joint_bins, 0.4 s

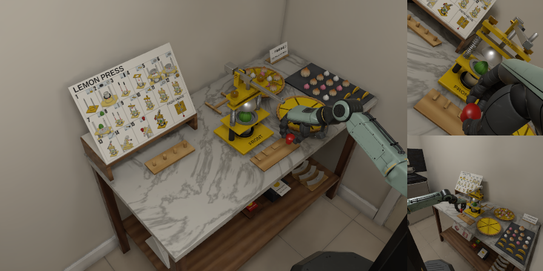R joints 66 -15 111 19 -55 -27, 315 -345 145, 11 -9 -99, 70 -70 14, 23, tips 19 35 148, 32 77 150, 8 77 149, -13 52 67. Torso joints 822. Base. Camera 604 616 1116, 2 -70 -71, -100 -2 -1

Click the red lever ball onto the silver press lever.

142 143 172 121 54 136 19 128 127 129 128 128 128 128 128 128 128 128 128 128 128 128 128
